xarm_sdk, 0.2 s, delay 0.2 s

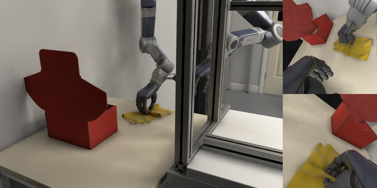R 384 -52 14, 7 -2 -100, 94 -34 7, 6, tips 16 39 122, 21 59 124, 4 61 124, -12 58 122, -28 60 109. L 345 173 143, 0 0 -100, -67 74 0, 39, tips 14 -20 124, 21 -74 125, 4 -74 125, -13 -74 122, -28 -77 109. Base. Camera 1452 559 549, -81 -49 -34, -51 86 -3
right.set_servo_cartesian([383.9, -51.6, 14.4, 176.0, 0.0, 70.3])
right.set_gripper_position(50)
right.move_thumb(15.8, 39.1, 122.1)
right.move_index(20.8, 58.5, 124.2)
right.move_middle(4.3, 61.0, 124.1)
right.move_ring(-12.1, 58.1, 121.9)
right.move_little(-27.5, 59.5, 109.0)
left.set_servo_cartesian([344.6, 172.9, 142.7, 179.8, -0.1, -137.9])
left.set_gripper_position(346)
left.move_thumb(14.4, -19.8, 124.3)
left.move_index(21.4, -73.8, 125.4)
left.move_middle(3.8, -74.0, 125.4)
left.move_ring(-12.8, -74.3, 122.0)
left.move_little(-27.5, -76.9, 109.4)
base.move(0.0, 0.0, 0.0)

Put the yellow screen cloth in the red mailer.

right.set_servo_cartesian([383.8, -52.1, 13.8, 176.1, 0.1, 70.3])
right.set_gripper_position(0)
right.move_thumb(15.9, 45.2, 120.0)
right.move_index(21.0, 52.8, 123.4)
right.move_middle(4.3, 57.4, 123.4)
right.move_ring(-12.1, 54.0, 121.9)
right.move_little(-27.6, 56.1, 109.0)
left.set_servo_cartesian([344.7, 172.8, 142.7, 179.8, -0.1, -137.9])
left.set_gripper_position(347)
left.move_thumb(14.6, -19.5, 124.3)
left.move_index(21.4, -73.3, 125.4)
left.move_middle(3.8, -73.6, 125.3)
left.move_ring(-12.7, -73.9, 122.0)
left.move_little(-27.8, -76.8, 109.3)
base.move(-0.2, 0.0, 0.0)
